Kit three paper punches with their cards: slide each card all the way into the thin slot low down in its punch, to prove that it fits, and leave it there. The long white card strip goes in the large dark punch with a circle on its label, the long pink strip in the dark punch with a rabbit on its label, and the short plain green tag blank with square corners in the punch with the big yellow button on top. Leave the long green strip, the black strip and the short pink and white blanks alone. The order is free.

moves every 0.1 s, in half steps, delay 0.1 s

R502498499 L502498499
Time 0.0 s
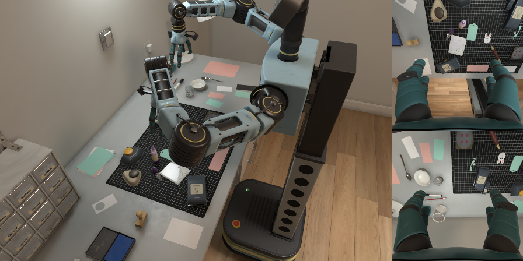C545 R476668549500600500461500408112t519434631i519566631m481566631r481434631e549625570 L465670441500600500539500592112t519566631i519434631m481434631r481566631e491627370

R503494501 L502494499
R503482501e497484499 L502480499e499482503
R503462501e497464499 L503462501e499464503
R504444499e497448499 L503444501e499446503
R504430499e497438497 L504430500e497438503
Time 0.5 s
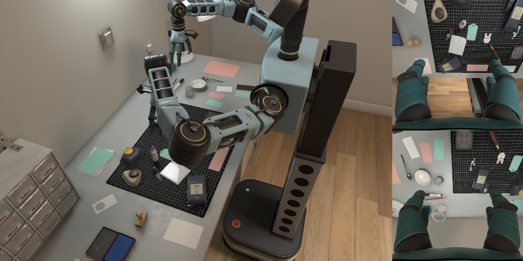C545 R476666549500600500461500408112t519434631i519566631m481566631r481434631e549623569 L464668441500600500539500592112t519566631i519434631m481434631r481566631e491625370

R504428499e497436497 L504428499e499436503
R503430501e497436497 L502430499e499436503
R503436501e497438497 L502436499e499438503
R503444501e497442499 L503444501e499442503
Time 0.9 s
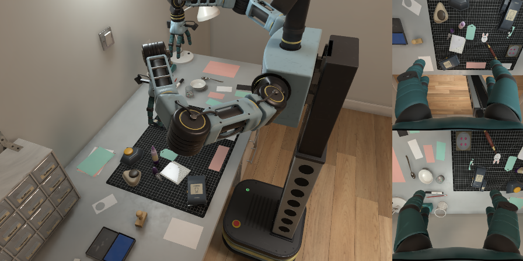C545 R476654549500600500461500408112t519434631i519566631m481566631r481434631e549611569 L465656441500600500539500592112t519566631i519434631m481434631r481566631e491613370

R502460499e498454501 L503460501e498452501
hold
hold
hold
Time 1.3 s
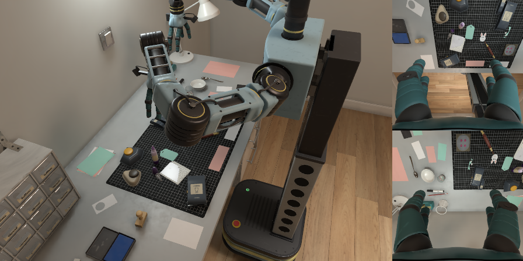C545 R476648549500600500461500408112t519434631i519566631m481566631r481434631e549605570 L465650441500600500539500592112t519566631i519434631m481434631r481566631e490607370

hold
hold
hold
L529528512500522500500t500488500i500512500m500512500r500488500
L554560528500546500500
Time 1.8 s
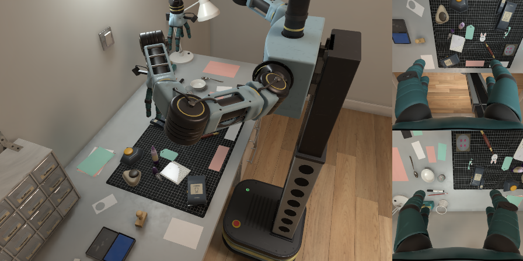C545 R476648549500600500461500408112t519434631i519566631m481566631r481434631e549605570 L465651441500600500540500591112t519564631i519436631m481436631r481564631e490607370

L576586539500564500500t500489500i500511500m500511500r500489500
L584596544500572500500t500489499i500510499m500510499r500490499
L587600546502576499500t500489500i500511500m500511500r500489500
L587602547502576499500t500489500i500511500m500511500r500489500e475522535
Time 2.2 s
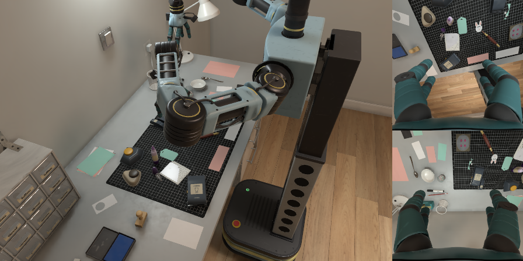C545 R476648549500600500461500408112t519434631i519566631m481566631r481434631e549605570 L475663447500600499566501575085t519550631i519449631m481449631r481551631e489610371

L589602547502578499500t500488500i500512500m500512500r500488500
L589602547502576499500t500488500i500511500m500511500r500489500
L589602547502578499500t500488500i500511500m500511500r500489500
L589602547502576499500t500495500i500512500m500512500r500488500
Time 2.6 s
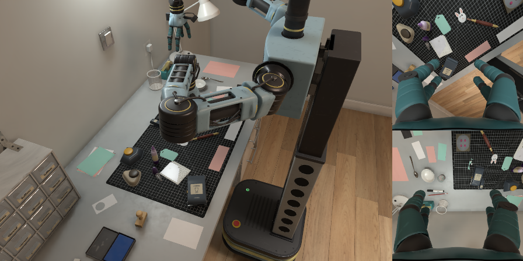C545 R476648549500600500461500408112t519434631i519566631m481566631r481434631e549605569 L487679454500600499590501543058t519535631i519462631m481462631r481539631e485613377

L589602547502578499500t500495500i500505500m500505500r500495500
L589602547502578499500i500505500m500505500r500495500
L589602547502578499500t500495499i500506499m500506499r500494499e474546594
L587602546502576499500t500487497i500520495m500520495r500480495e482550602
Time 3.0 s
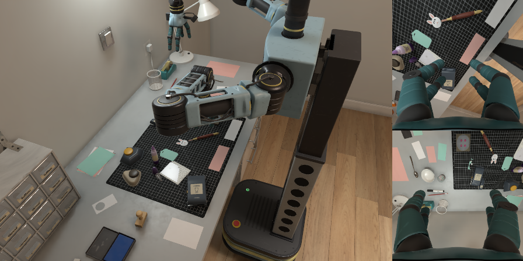C545 R476648549500600500461500408112t519434631i519566631m481566631r481434631e549605569 L500694461500600499600500504044t519529631i519469631m481469631r481531631e479620389

L581602543502570499500t500499500i500501500m500501500r500499500e487548599
L573600538502560499500t500503501e495552592
L559596530502542499500e501554575
L546592523e507558557
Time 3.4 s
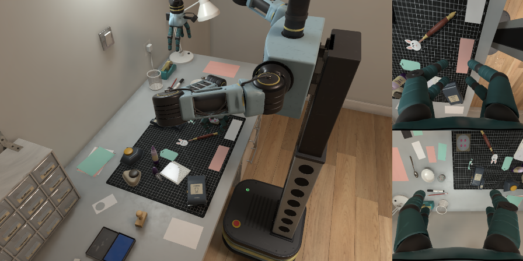C545 R476648549500600500461500408112t519434631i519566631m481566631r481434631e549605569 L512710468500600499595500468036t519527631i519474631m481474631r481526631e477627405

L533590517
L527590513
L523586510503502501500
L521578509
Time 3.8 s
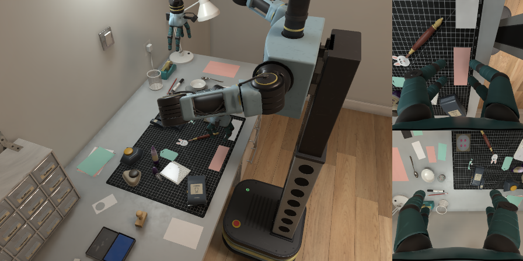C545 R476648549500600500461500408112t519434631i519566631m481566631r481434631e549605569 L518724471500600499592499462040t519528631i519472631m481472631r481528631e478636413

L516558507
L510536503
L504518500
hold
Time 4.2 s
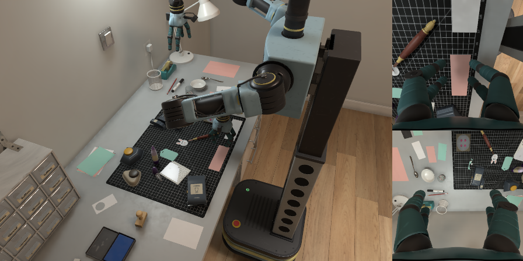C545 R476648549500600500461500408112t519434631i519566631m481566631r481434631e549605569 L520733472500600500592500461040t519528631i519472631m481472631r481528631e480643417

L502504499
hold
hold
hold
hold
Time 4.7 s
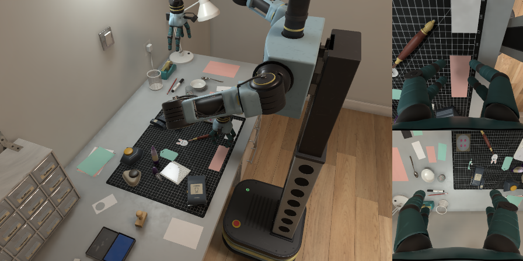C545 R476648549500600500461500408112t519434631i519566631m481566631r481434631e549605569 L520734472500600500592500461040t519528631i519472631m481472631r481528631e481643417

hold
hold
L503498497
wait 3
L499514487
L499530477
L498544467
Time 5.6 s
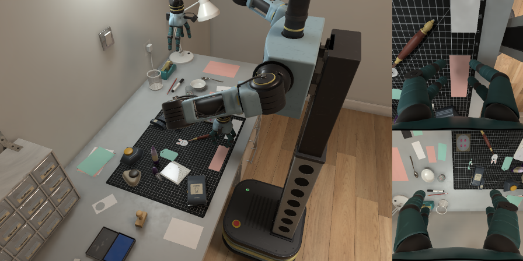C545 R476648549500600500461500408112t519434631i519566631m481566631r481434631e549605569 L520735471500600500592500461040t519528631i519472631m481472631r481528631e481644416

L497546465500500500500
L498536473
hold
hold
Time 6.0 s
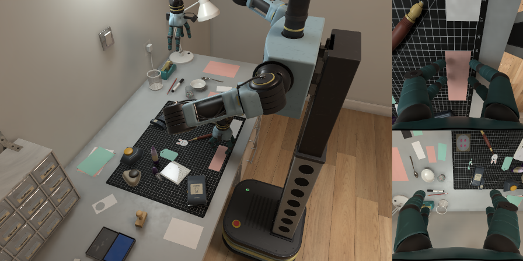C545 R476648549500600500461500408112t519434631i519566631m481566631r481434631e549605569 L519741467500600500592500461040t519528631i519472631m481472631r481528631e481646414

hold
L501500497
hold
Li500507500r500493500
Li500513499r500487499
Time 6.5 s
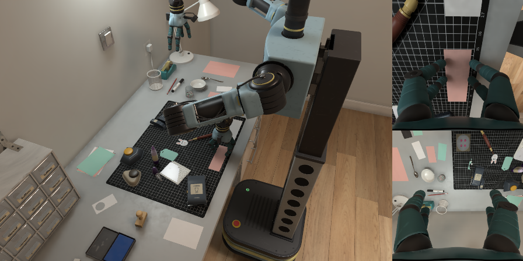C545 R476648549500600500461500408112t519434631i519566631m481566631r481434631e549605569 L519742466500600500592500461040t519528631i519472631m481472631r481528631e481647414

Li500518496r500482496
Li500517495r500483495
Li500516494r500484494
Li500514495r500486495
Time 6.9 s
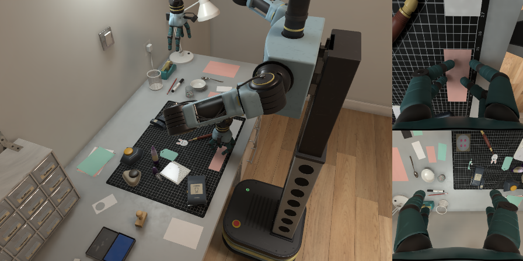C545 R476648549500600500461500408112t519434631i519566631m481566631r481434631e549605569 L519742466500600500592500461021t519528631i519491627m481472631r481509627e481646414

Li500512496r500488496
hold
hold
hold
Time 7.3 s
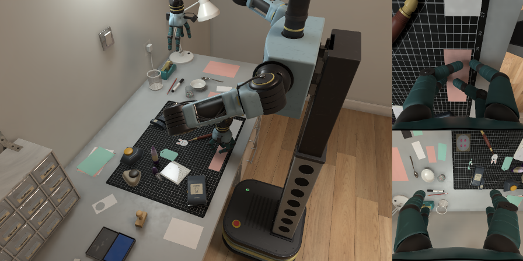C545 R476648549500600500461500408112t519434631i519566631m481566631r481434631e549605569 L519742466500600500592500461009t519528631i519503623m481472631r481497623e481646414

L502504499
L502512499
L500516500
L502516499
hold
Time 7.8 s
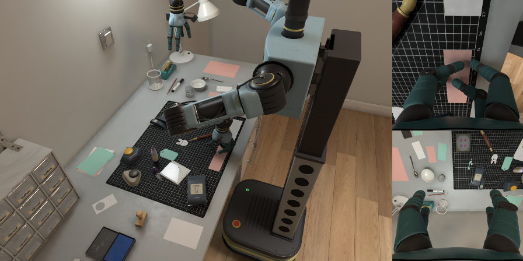C545 R476648549500600500461500408112t519434631i519566631m481566631r481434631e549605569 L519743466500600500592500461009t519528631i519503623m481472631r481497623e482647414

L501510497
L499506498
R502500499 Lt500501500m500501500
L499504498500492500500
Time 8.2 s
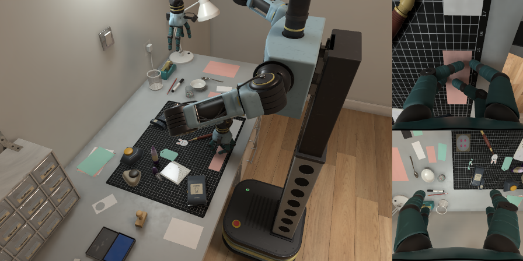C545 R476648549500600500461500408112t519434631i519566631m481566631r481434631e549605569 L519744466500600500592500461009t519528631i519503623m481471631r481497623e482648414

L499502498500478500500t500502501m500501501
L501502497500464500500t500501501
L501504497500454500500
L501504497500450500500
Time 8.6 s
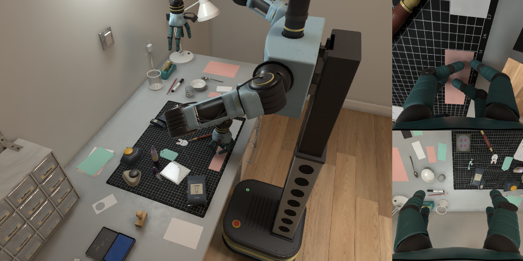C545 R476648549500600500461500408112t519434631i519566631m481566631r481434631e549605570 L519743466500600500596500471011t518530632i519503623m481472631r481497623e482648413

L499504498500448500500
L499504498500448500500
L499504498500448500500
L499504498500448500500
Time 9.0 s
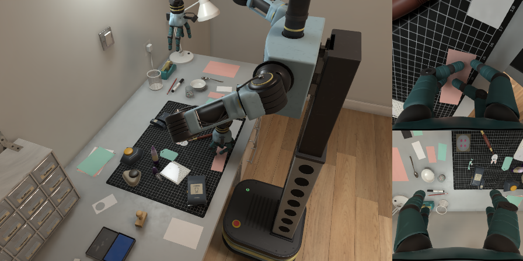C545 R476648549500600500461500408112t519434631i519566631m481566631r481434631e549605570 L519743467500600500600500497011t518530632i519503623m481471632r481497623e483651411

L499504498500448500500
L499504498500448500500
L499504498500448500500
L499504498500448500500
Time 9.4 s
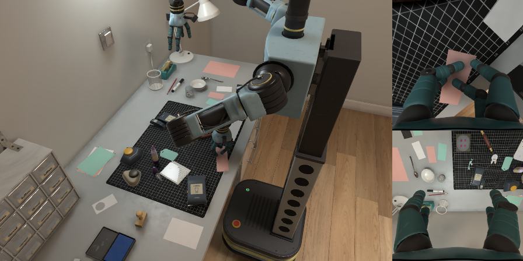C545 R476648549500600500461500408112t519434631i519566631m481566631r481434631e549605570 L519743467500600500596500527011t518530632i519503623m481471632r481497623e485654408

L499504496500448500500t500497499m500501499
L499504498500448500500t501495498
L501504497500448500500t501494498m500501498
L501504497500448500500t501495498
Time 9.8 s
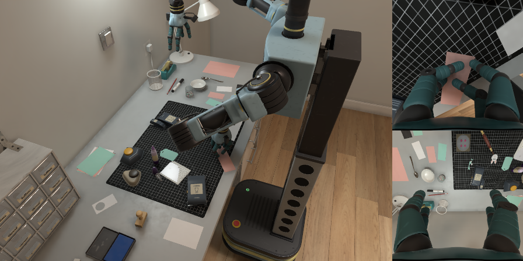C545 R476648549500600500461500408112t519434631i519566631m481566631r481434631e549605570 L518744467500600500586500551007t519526630i519503623m481471631r481497623e486656406

L503502497500448500500t500501500m500502499
L501502497500448500500t499504502m500501501
L501502497500448500500t498508503m500501502
L500504500501448502500t498511504m500500503
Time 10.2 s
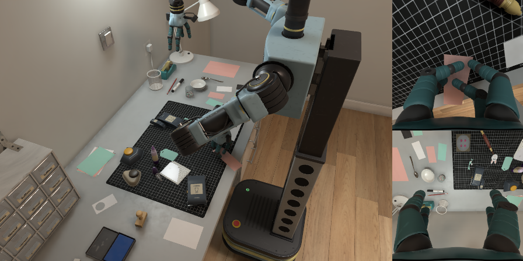C545 R476648549500600500461500408112t519434631i519566631m481566631r481434631e549605570 L519744466500600500569500572007t518527631i519503623m481473630r481497623e488659403

L500506500501448502500t499511503m500499501
L500506500500448500500t501511502
L500506500498448501500t503507501m500499500
L498506501498448501500t505503499m500499499
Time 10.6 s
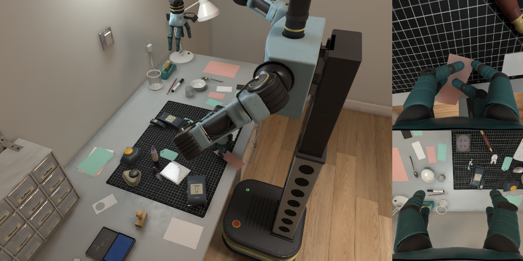C545 R476648549500600500461500408112t519434631i519566631m481566631r481434631e549605569 L519743466500600501550499586014t517534633i519503623m481472632r481497623e489660401

L498504501498448501500t505495497m500499498
L497504499498456501500t504487495m500500498
L499502498498470501500t501482494
Lt496496501m500502501
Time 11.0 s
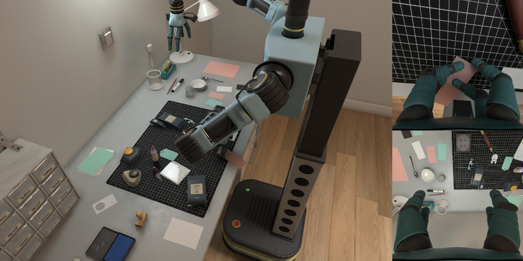C545 R476648549500600500461500408112t519434631i519566631m481566631r481434631e549605569 L518744467500600501527499596008t522528629i519503623m481470630r481497623e491662400

Lt496503503m500503503
Lm500505503
Lt499503501m500505503
hold
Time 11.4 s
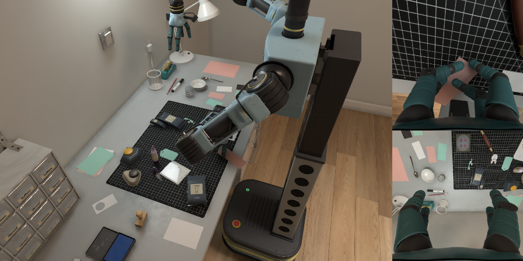C545 R476648549500600500461500408112t519434631i519566631m481566631r481434631e549605570 L518743466500600500523500597008t518527631i519503623m481472632r481497623e491663400

L502498499m500505500
L504496500502502499500m500504498
L506494500502510499500m500500497
L511492500502526499500m500497497
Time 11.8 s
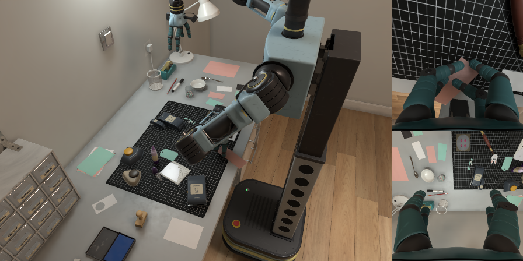C545 R476648549500600500461500408112t519434631i519566631m481566631r481434631e549605570 L519743466500600500524500597009t518528631i519503623m481475632r481497623e491663400

L513494499500538500500m500497499
L513496499500546500500
L514498499500550500500
L514500499500552500500
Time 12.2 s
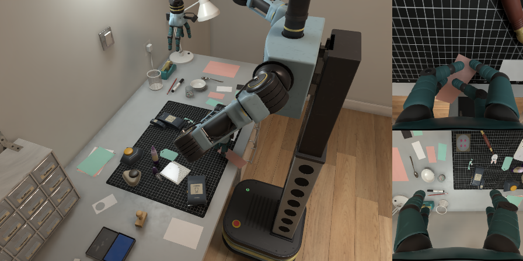C545 R476648549500600500461500408112t519434631i519566631m481566631r481434631e549605570 L520742466500600500544500590009t518528631i519503623m481472631r481497623e490661401

L514500499500552500500
L516500498500552500500
L514500497500544500500
hold
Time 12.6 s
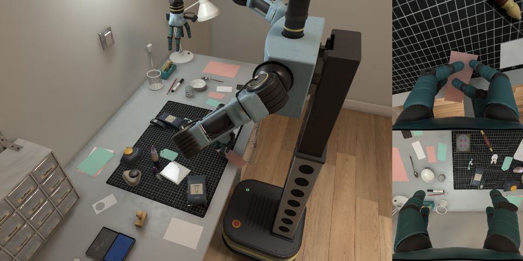C545 R476648549500600500461500408112t519434631i519566631m481566631r481434631e549605570 L522742466500600500567500574009t518528631i519503623m481472631r481497623e489660404

hold
L502500499500506500500
hold
hold
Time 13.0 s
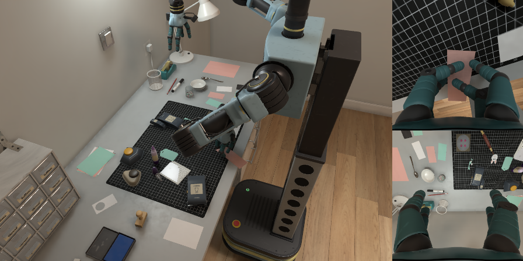C545 R476648549500600500461500408112t519434631i519566631m481566631r481434631e549605570 L523742466500600500571500570009t518528631i519503623m481472631r481497623e488660404

hold
L503500501500502500500
L504502505500504500500
L504506505500506500500
L504508505
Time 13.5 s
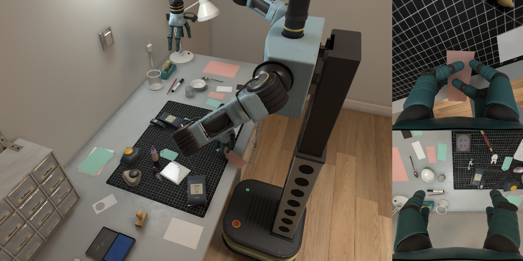C545 R476648549500600500461500408112t519434631i519566631m481566631r481434631e549605570 L523743467500600500572500569009t518528631i519503623m481472631r481497623e488660405

L503508501
L503508501
L502506499
Lt501501500
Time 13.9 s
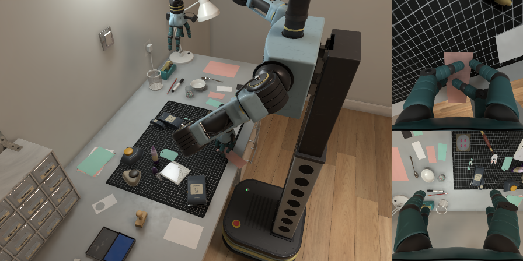C545 R476648549500600500461500408112t519434631i519566631m481566631r481434631e549605570 L523743467500600500573500568008t518528631i519503623m481472631r481497623e489660406

L501506497500500500500t501502500
Lt501504500m500499501
hold
Lt500505501m500498502
hold
L502504499500494500500t499503502m500496503
L502502499500484500500t499501502m500495502
